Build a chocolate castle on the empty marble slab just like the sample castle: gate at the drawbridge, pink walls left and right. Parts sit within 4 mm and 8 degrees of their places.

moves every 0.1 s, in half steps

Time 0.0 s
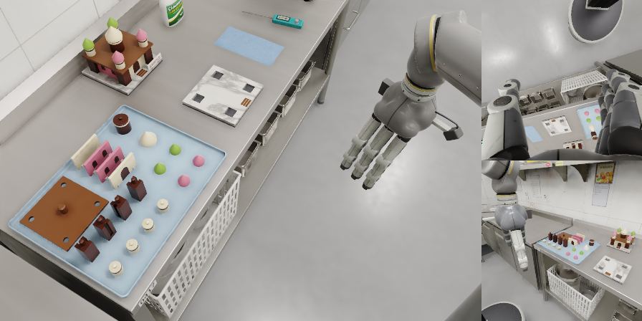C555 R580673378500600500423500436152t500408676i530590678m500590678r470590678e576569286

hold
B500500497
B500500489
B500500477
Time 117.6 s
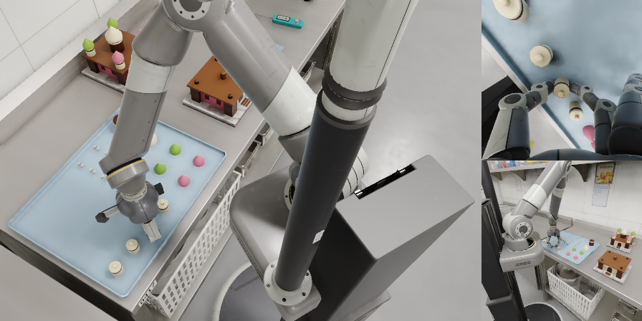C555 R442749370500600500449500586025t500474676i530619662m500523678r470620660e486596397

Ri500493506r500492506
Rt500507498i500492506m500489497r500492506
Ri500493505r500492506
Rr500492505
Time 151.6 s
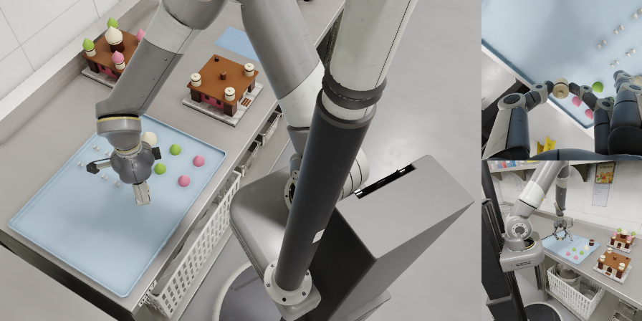C555 R441728388499600500475500597024t500474675i530601674m500521677r470599675e505584401

R533480599500516500500
R532480602500518500500
R532482602502518499500
R531484600502518499500e540500525
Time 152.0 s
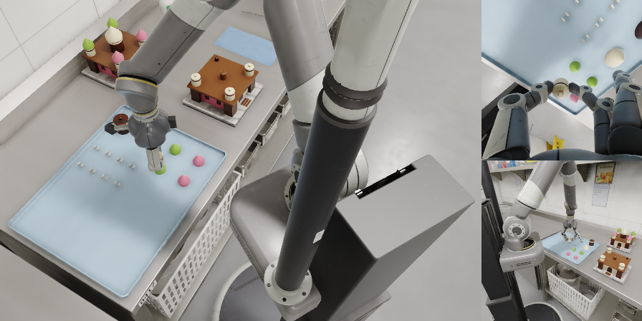C555 R449724410499600500488500599024t500474675i530600674m500521677r470599675e516582405

R533484599500518500500
R534484601499516498500
R534484601502516499500
R534488601502518499500
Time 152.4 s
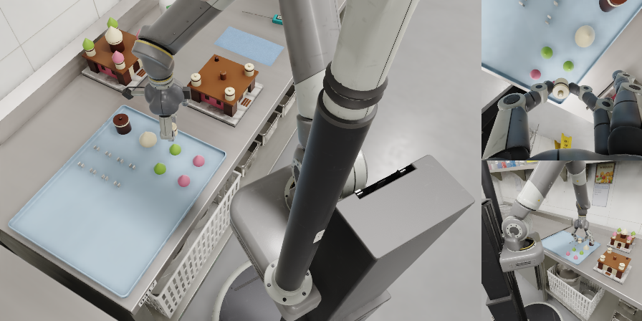C555 R456720432500600500501500600024t500474675i530600674m500521677r470599675e524583411

R532488602502518499500
R534488604500518500500
R534488601500518500500e524518530
R534490601502518499500e522520531
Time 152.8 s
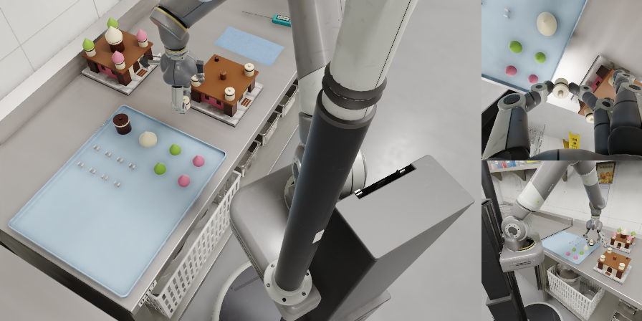C555 R462718452500600499513501599024t500474675i530600675m500521677r470599675e530586417

R532492602502518499500
R531492600500516500500
R534492601500518500500
R534494601503518500500
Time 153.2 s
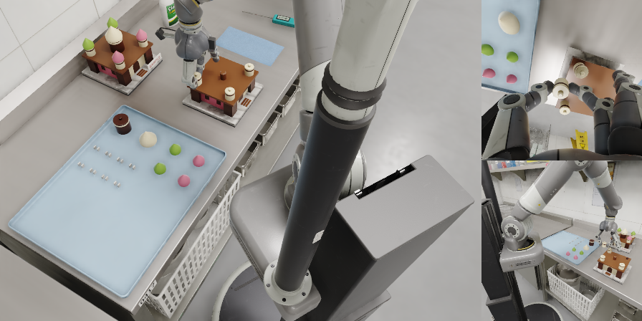C555 R471716477500600499528501596024t500474675i530600675m500521677r470599675e533592424

R532496602503518500500
R532500602502518499500
R532504602502518499500e505548542
R532510595503516500500
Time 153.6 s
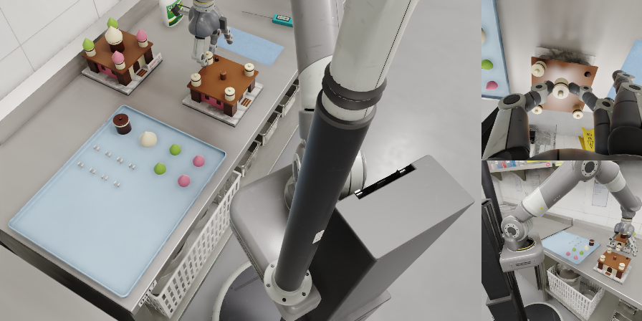C555 R478716500500600499541501591024t500474675i530600675m500521677r470599675e534601433

R529514584503514500500
R518518558500510500500
R509520531
R503512510503502500500
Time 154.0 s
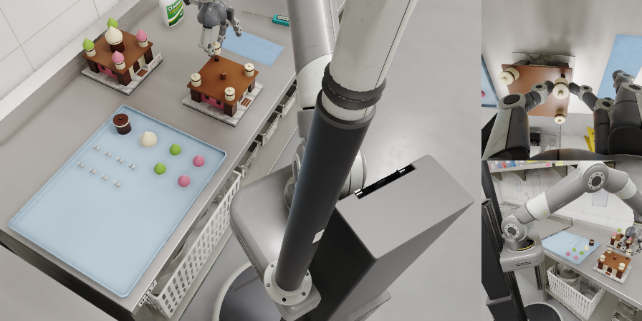C555 R483720513500600498548501588024t500474675i530600675m500521677r470599675e533610439

R501502502
hold
R500500500
hold
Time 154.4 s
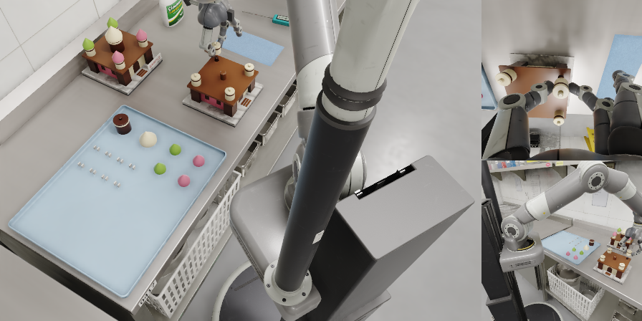C555 R483720513500600500548500588024t500474675i530600675m500521677r470599675e533610439

hold
R500508500
R498520501
R498524501
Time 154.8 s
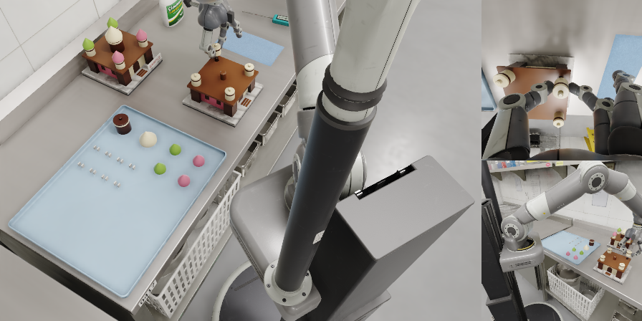C555 R483721513500600500548500588024t500474675i530600675m500521677r470599675e533611440

R500522500
R500518497
R499516498
R500516500
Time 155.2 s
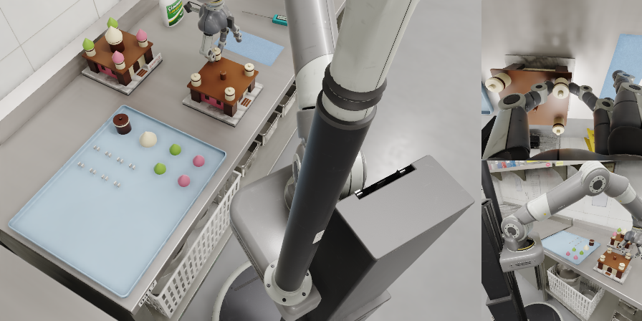C555 R483726513500600500548500588024t500474675i530600675m500521677r470599675e533613441

R500516500
hold
R500502500
hold
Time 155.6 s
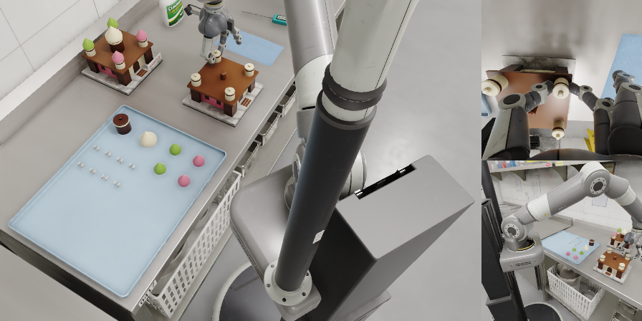C555 R483729513500600500548500588024t500474675i530600675m500521677r470599675e532614441

hold
Rt500503499m500495499
Rt500499500m500499500
Rt500498500m500501500
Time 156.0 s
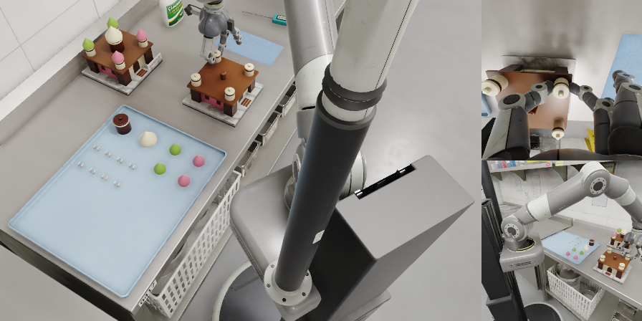C555 R483729513500600500548500588025t500473675i530600675m500522678r470599675e532614441

Rt500497500m500503500
hold
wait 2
Rt500499500
R500492500t500494500i500508495m500506500r500508495
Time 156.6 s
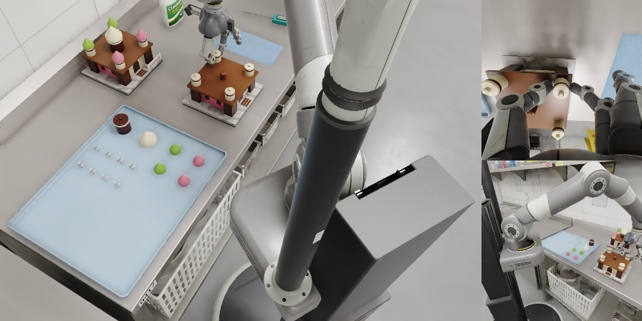C555 R483729513500600500548500588031t500471675i530600675m500525678r470599675e532614441

R500478500t500492500i500514491r500514491
R495462497t500496500i500519487m500506500r500519487
R487446490i500515489r500515489
R470444475t500493500i500510492m500509500r500511491
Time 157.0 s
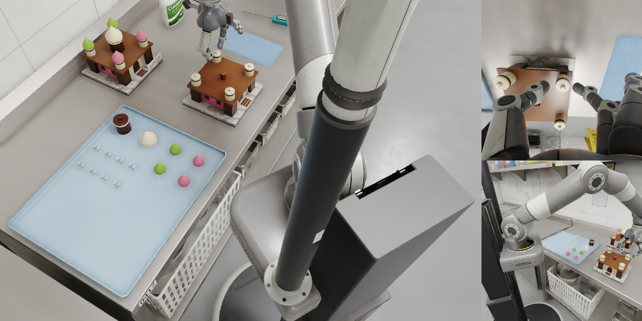C555 R482723513500600500548500587043t500465675i530616664m500531678r470615665e532610439

R449454459t500492500i500506495m500510500r500507494e485470478
R434470445e478476479
R423484438i500502498e468482479
R418494435m500501500r500501499
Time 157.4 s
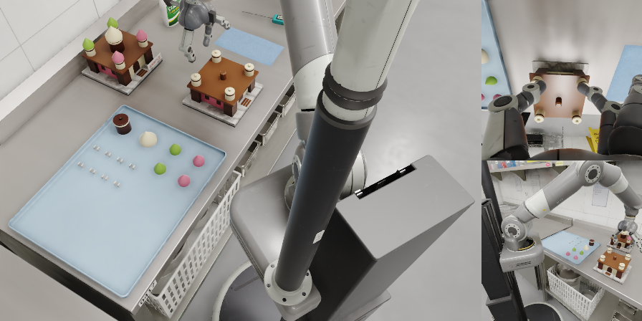C555 R468714501500600500548500588060t500458675i530624658m500541678r470624657e527604434

R417502433
R418510432
R419516434
R421518435e459508489
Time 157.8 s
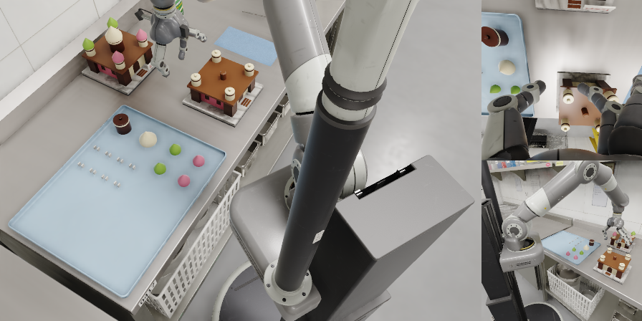C555 R449715487500600500548500587060t500457675i530624657m500541678r470624657e517603430

R421522435e457512491
R421526435e451514490
R421528435e449518490
R421530435e447522488
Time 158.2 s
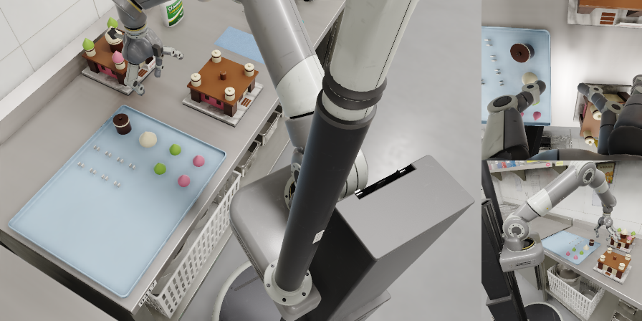C555 R432721473500600500548500587060t500457675i530624657m500541678r470624657e506606428

R422532437e446526487
R424536440e446528487
R431540442e449530487
R445536457e459528489
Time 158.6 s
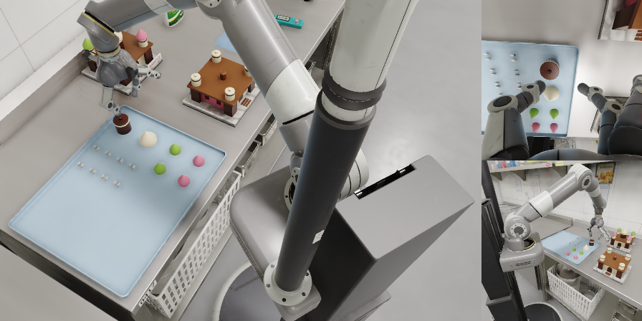C555 R415729459500600500548500588060t500457675i530624657m500541678r470624657e494612425

R468530472e473522495
R484518487
hold
R500500500
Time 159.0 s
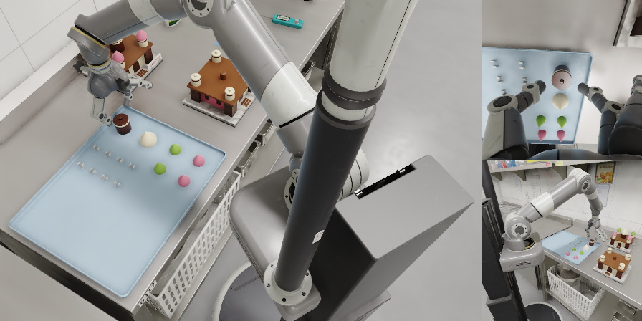C555 R410733455500600500548500587060t500457675i530624657m500541678r470624657e490616424

hold
hold
R500512500
R503526500
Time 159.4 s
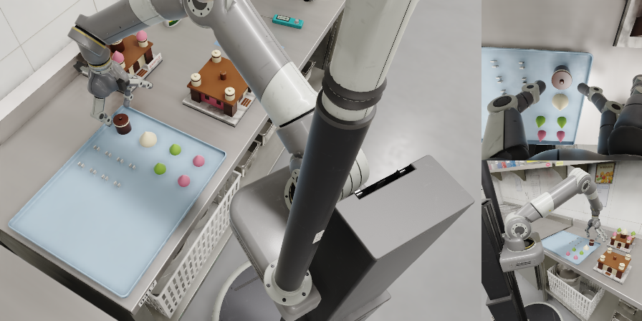C555 R410734456500600500548500588060t500457675i530624657m500541678r470624657e490616424

R503546500
R500558500
R500550500
R500532500
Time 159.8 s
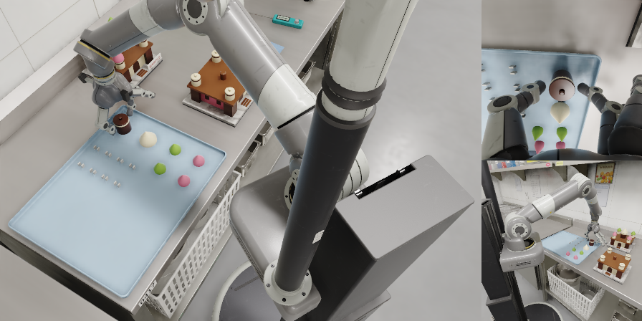C555 R410745455500600500548500588060t500457675i530624657m500541678r470624657e488622426

R501514502
hold
hold
Rt500504500m500496500
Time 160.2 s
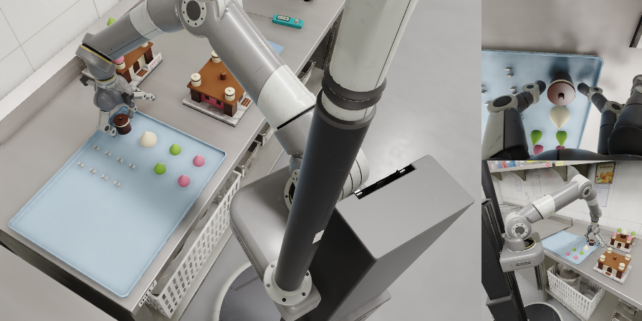C555 R410747456500600500548500588060t500457675i530624657m500541678r470624657e487623426

Rt500511500m500488500
Rt500511500
Rt500503500m500498500
Rt500502500i500498502m500496499r500499502
Rt500506499i500494505m500488497r500495504
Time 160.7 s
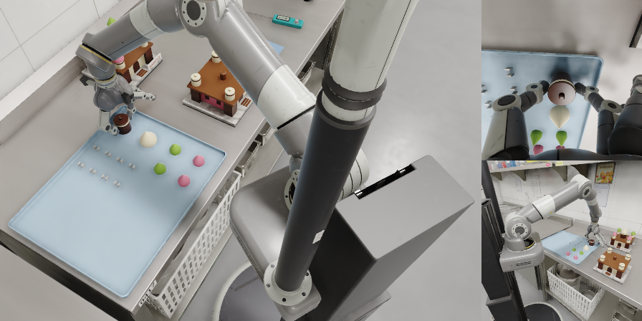C555 R410747456500600500548500588046t500464676i530624657m500533678r470624657e487623426

Rt500510497i500493506m500482495r500493506
Ri500492506m500484495r500492506
Rt500512497i500492506m500483495r500492506
Ri500492506r500492506
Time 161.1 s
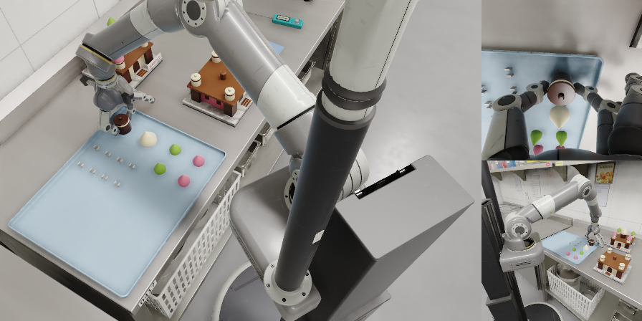C555 R410747456500600500548500588042t500465675i530615665m500531677r470615664e487623426

Ri500492505r500492505
Ri500492505r500492505
Ri500492505r500492505
R500490500i500492505r500492505
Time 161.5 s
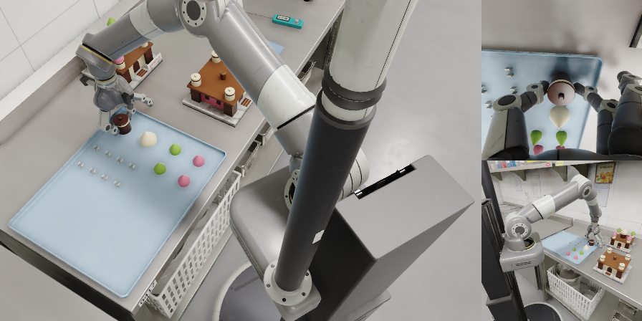C555 R410747456500600500548500588042t500466675i530605671m500531677r470606671e487623426

R500476500i500492504r500492504
R510454503r500493504
R526434510i500496502r500494503e534456498
R546422522i500497501e550446501
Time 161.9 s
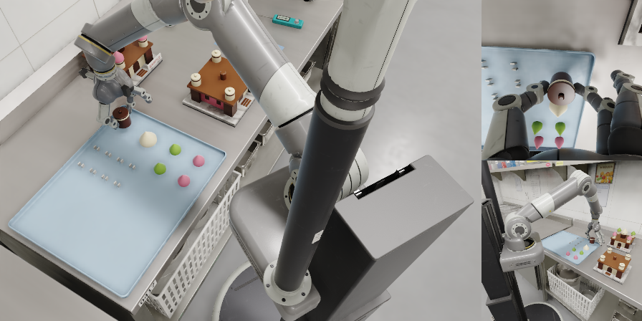C555 R413738457500600500548500588042t500466675i530597675m500531677r470597676e491617425

R566426532e560442501
R580436536e565444502
R588446540e568450502
R590454543e565456502
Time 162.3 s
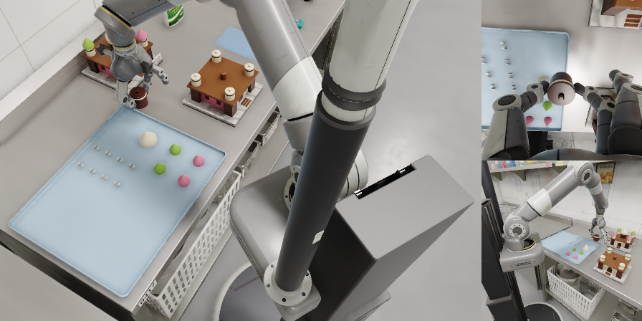C555 R427725463499600501548500588042t500466675i530595676m500531677r470595676e506604425

R594462545e564462500
R596468544e564468500
R597472545e563472499
R598474547e559476497
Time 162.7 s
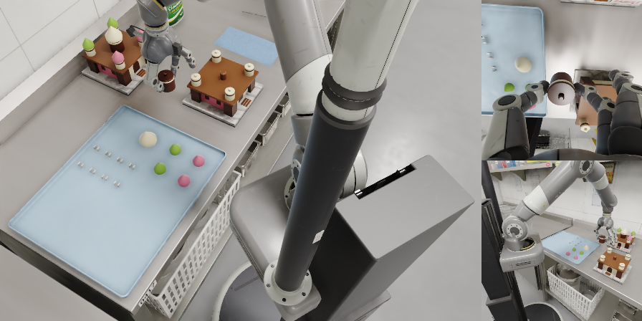C555 R448717473499600500548500588042t500466675i530595676m500531677r470595676e520596425

R597478545e556480497
R597484545e554484498
R598488547e551488500
R597492545e550492501
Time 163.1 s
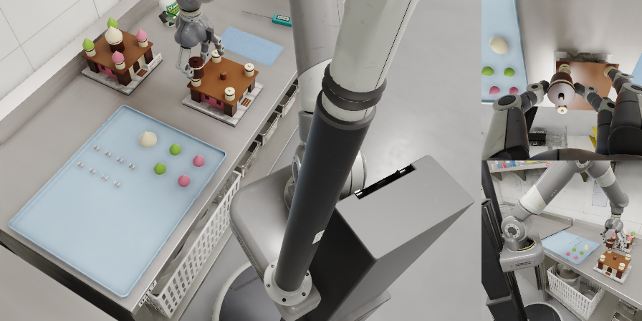C555 R472712484499600500548500588042t500466675i530595676m500531677r470595676e532592424

R590498543e544496504
R573506534e532502505
R546512522e521506507
R523512510
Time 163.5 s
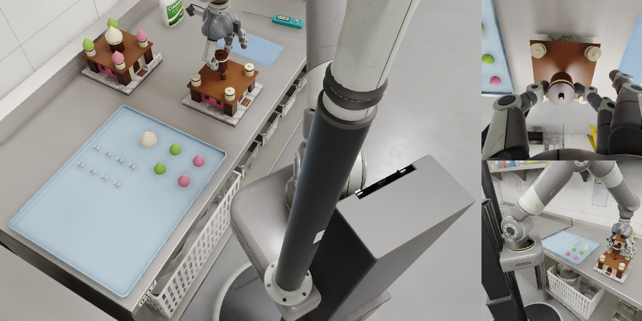C555 R488713492499600500548500588042t500466675i530595676m500531677r470595676e540592425

R508504504
R501500502502500499500
hold
hold
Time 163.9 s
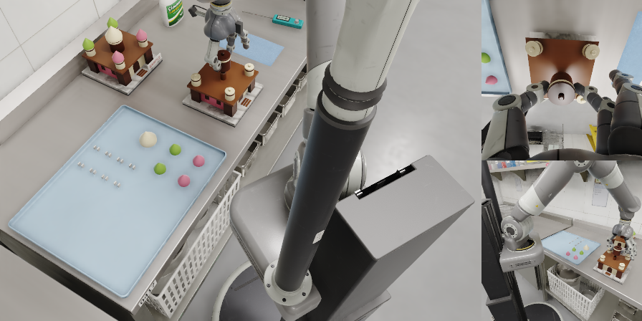C555 R489714492500600500548500588042t500466675i530595676m500531677r470595676e540593426

R499508498
R499518498
R499522498
R500522500
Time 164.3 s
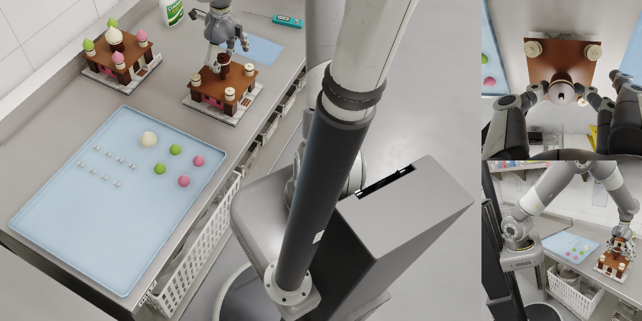C555 R489717492500600500548500588042t500466675i530595676m500531677r470595676e540594427

R500518500
R500516500
R499522498
R499528498
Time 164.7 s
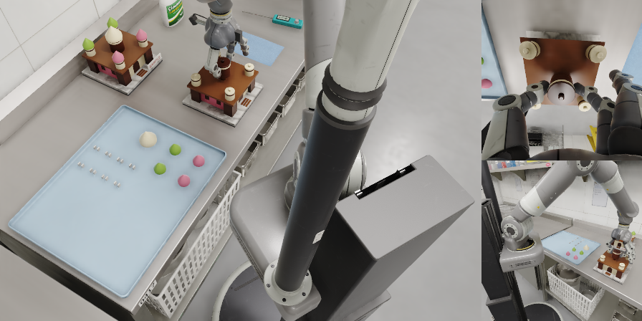C555 R489722492500600500548500588042t500466675i530595676m500531677r470595676e539596429

R500526500
R500520500
R500510500
hold
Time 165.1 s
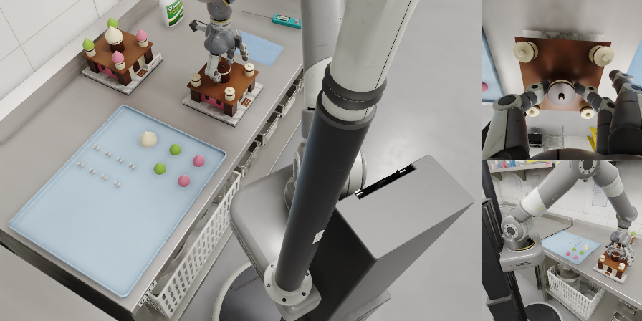C555 R489726492500600500548500588042t500466675i530595676m500531677r470595676e538598430

hold
Rt500509498m500487497
Rt500503499m500496499
Rt500499500m500501500
Rt500498500m500502500
Rt500497500m500503500
Rm500502500
Rt500498500
Ri500509496m500501500r500508496
R500498500t500496500i500519490m500505500r500517491
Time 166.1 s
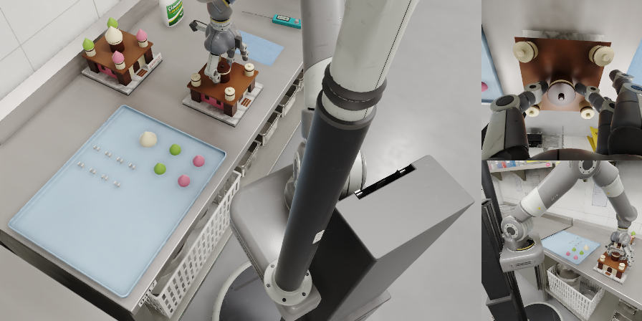C555 R489726492500600500548500588050t500462675i530597675m500535678r470596676e538598430

R500486500t500495500i500520488m500506500r500520488
R500470500i500516489r500516489
R492452493i500512491r500512490
R482442484t500496501i500508493m500503501r500509493e503474475
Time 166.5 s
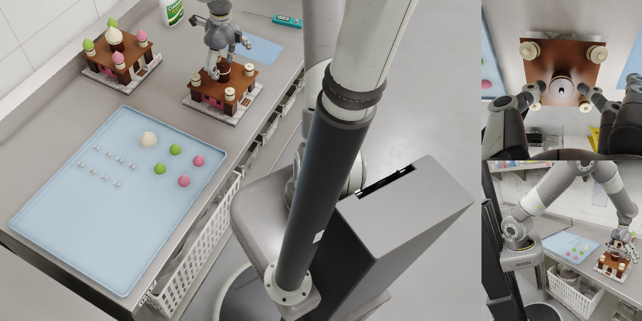C555 R488720492500600501548499588059t500458675i530620661m500541678r470618662e539595428

R464448470i500505496r500506495
R447460455i500502498m500502500
R431478442i500504496
R422494434i500503497r500503497
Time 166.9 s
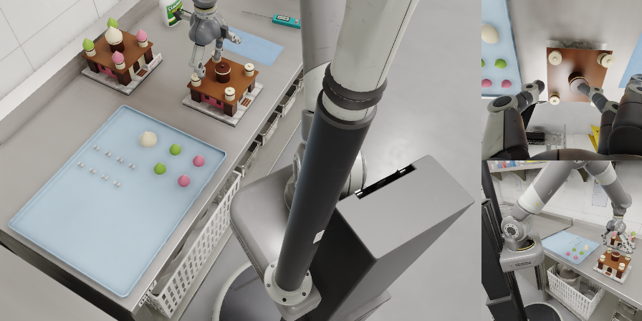C555 R477711482500600501548499588065t500455676i530622659m500543678r470620661e535589421

R421508432i500503497r500503497
R421516432i500504496e461504495
R422524434e460510501
R423530436r500503497e454512500
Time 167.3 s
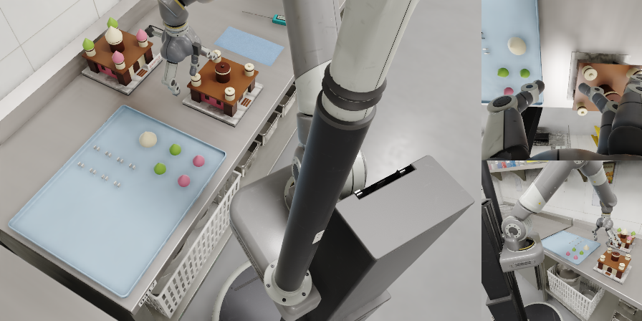C555 R462714469500600501548499588065t500455676i530622659m500543678r470619662e526590420

R423536436i500503497e450516501
R426540436r500503497
R429544439r500506494
R430550441i500503497r500507494
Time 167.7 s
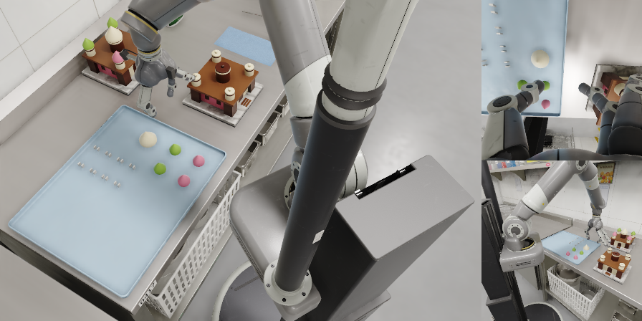C555 R443723454501600500548499588065t500455676i530621660m500543678r470618663e514594420

R438556447
R448558457r500505496
R469548474i500503497r500503497
R487534487
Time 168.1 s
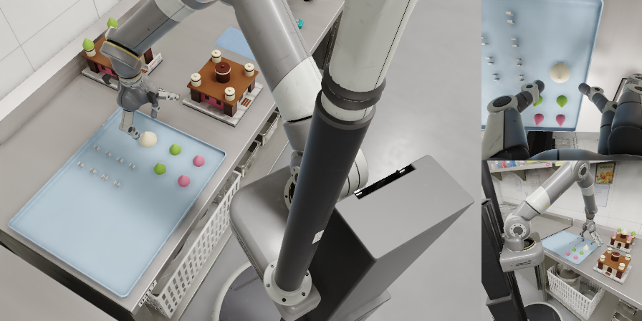C555 R432734445501600500548500588065t500455676i530620661m500543678r470623658e502601421

R498516497
R499504498i500503497
Re506502508
Ri500503497
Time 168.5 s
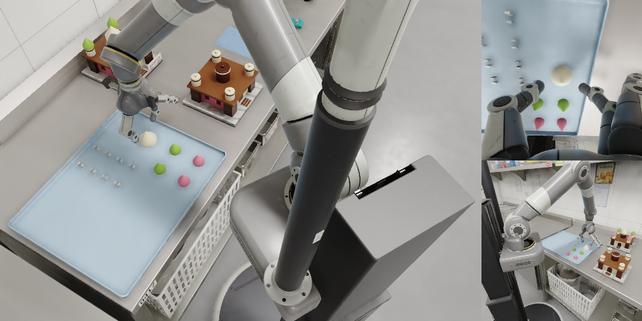C555 R431737444500600500548500588065t500455676i530619662m500543678r470625657e501602422

Ri500503497
Ri500503497
Ri500503497
R501506502i500505496
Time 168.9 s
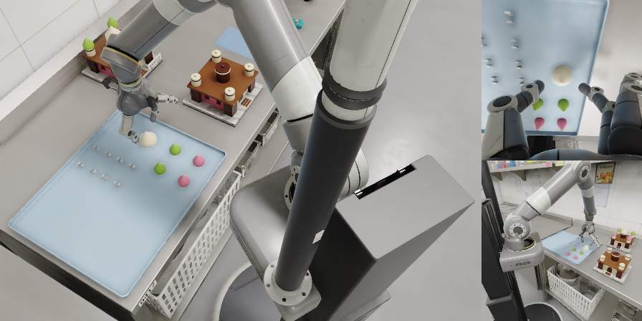C555 R431737444500600500548500588065t500455676i530616664m500543678r470625657e502603422

R501516502
R500534500
R500552500498502501500i500505495
R500554500i500504496
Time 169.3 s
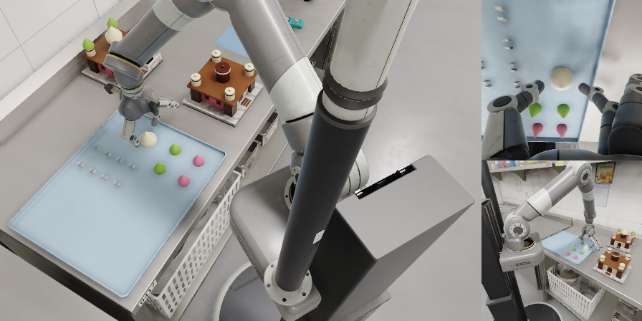C555 R431745444500600500549500587065t500455676i530621660m500543678r470625657e499607424

R502540499500500500500i500504496
R502522499i500503497
hold
hold
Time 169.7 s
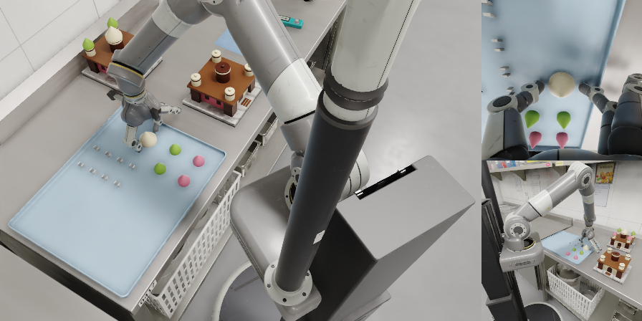C555 R431750444500600500549500587065t500455676i530619662m500543678r470625657e497610425

Ri500503497
R502504499t500504500i500506495m500496501
Rt500512500m500488501
Rt500512500
R500504497t500502499m500496499
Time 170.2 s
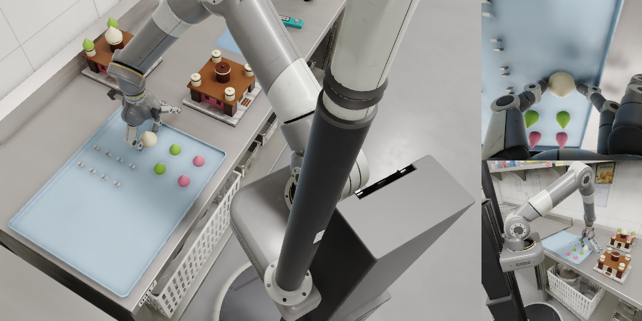C555 R431749444500600500549500587055t500460676i530623659m500539678r470625657e497609425

Rt500507498i500499501m500490497r500495504
Rt500510497i500494505m500483495r500493506
Rt500512498i500490508m500482496r500493506
Rr500492506
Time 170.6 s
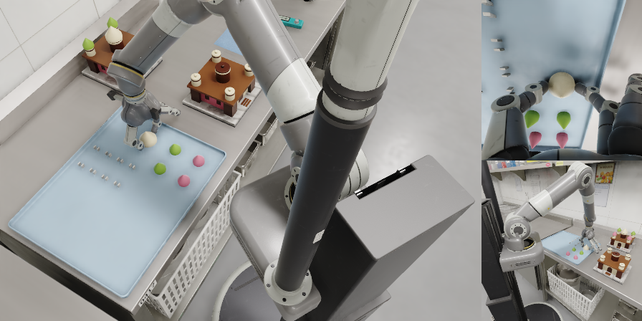C555 R431750444500600500549500587048t500463675i530618663m500534677r470619662e497610425

Ri500492506r500492506
Ri500492505r500492505
Ri500492505r500492505
Ri500492505r500492505
